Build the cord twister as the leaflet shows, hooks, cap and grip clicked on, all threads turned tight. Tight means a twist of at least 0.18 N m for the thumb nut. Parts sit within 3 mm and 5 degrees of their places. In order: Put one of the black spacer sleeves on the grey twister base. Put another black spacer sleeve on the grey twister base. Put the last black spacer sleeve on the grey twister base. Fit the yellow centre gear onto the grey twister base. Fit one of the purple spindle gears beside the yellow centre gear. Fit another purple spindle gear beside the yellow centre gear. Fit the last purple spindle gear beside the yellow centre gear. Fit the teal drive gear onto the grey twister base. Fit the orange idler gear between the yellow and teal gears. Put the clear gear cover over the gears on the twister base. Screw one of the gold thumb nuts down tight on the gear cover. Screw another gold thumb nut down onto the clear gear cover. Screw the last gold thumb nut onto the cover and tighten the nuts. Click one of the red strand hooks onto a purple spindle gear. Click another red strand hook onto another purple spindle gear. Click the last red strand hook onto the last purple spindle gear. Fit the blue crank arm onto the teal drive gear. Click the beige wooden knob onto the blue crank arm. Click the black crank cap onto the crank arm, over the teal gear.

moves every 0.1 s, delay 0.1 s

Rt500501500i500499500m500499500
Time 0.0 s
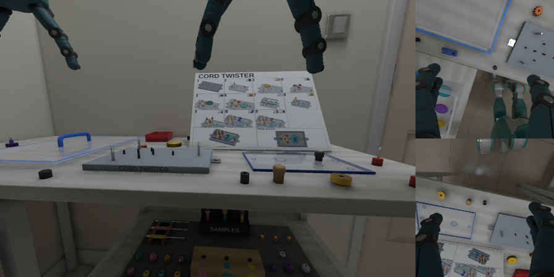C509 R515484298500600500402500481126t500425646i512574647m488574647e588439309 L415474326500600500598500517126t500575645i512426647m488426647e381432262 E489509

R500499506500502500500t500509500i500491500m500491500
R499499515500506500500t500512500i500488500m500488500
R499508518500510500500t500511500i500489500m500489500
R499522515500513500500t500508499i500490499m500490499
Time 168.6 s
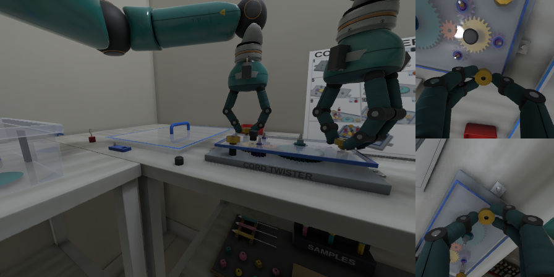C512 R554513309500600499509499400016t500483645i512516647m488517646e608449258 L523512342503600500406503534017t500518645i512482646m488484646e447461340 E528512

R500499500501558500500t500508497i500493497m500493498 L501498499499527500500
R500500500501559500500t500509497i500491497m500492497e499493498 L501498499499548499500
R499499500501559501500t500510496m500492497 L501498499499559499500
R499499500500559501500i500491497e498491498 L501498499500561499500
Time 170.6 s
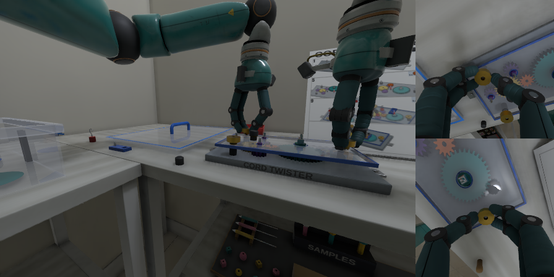C512 R554513309501600500592499540015t500483645i512514646m488516646e598427255 L524512340498600502533503406016t500517645i512483646m488484646e451466340 E528512

R500498502500558500500 L500498501500560499500
R500498502501554500500t500509497i500494498m500494498e488486499 L501498501500560499500
R500498501501535500500t500510496i500493497m500493497 L501498501500560499500
Ri500492497m500492497 L501498501499561499500
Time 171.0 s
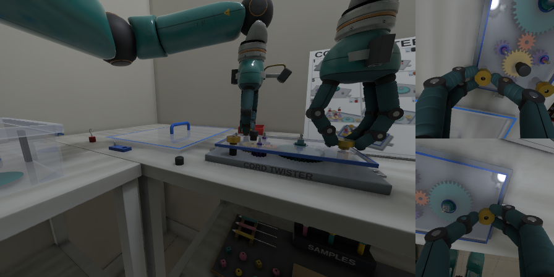C512 R554513309501600499595499469015t500484645i512515646m488517646e594424255 L523512341500600503458503409016t500517645i512483646m488484646e450466340 E528512

L501498501499560500500
L502498500500556500500e499498500
L502498500500536499500
hold
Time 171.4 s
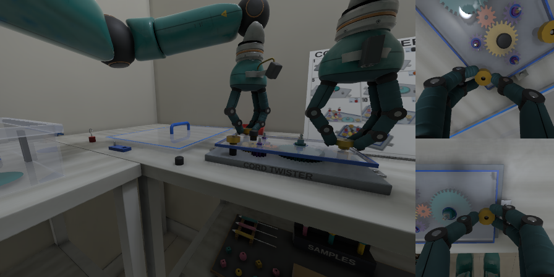C512 R554513309501600499590499457015t500484645i512515647m488517646e594423255 L523512341502600502404502473016t500517645i512483646m488484646e448467340 E528512

hold
hold
Rt500505499i500496499m500496499 Lt500495498i500503499m500503499
Rt500501500i500499500m500499500 L502499499500498500500t500501500i500501500m500501500
Rt500498500i500502500m500502500 L502499499500495500500t500501500i500498500m500498500
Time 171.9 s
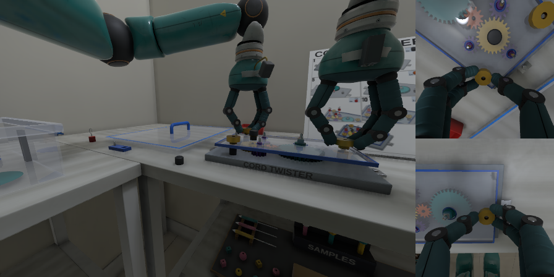C512 R554513309501600499590499457016t500483645i512516647m488517647e594423255 L523512341502600501401502484017t500518645i512483646m488484646e448467340 E528512

Rt500497500i500503500m500503500 L501499499500490500500t500502500i500497500m500497500
R500500500500499500500t500497499i500503499m500503499 L500500499500471500500m500497500
R500501500500498500500 L500501499500451500500i500499500
R501501500500496500500 L501501500500442500500
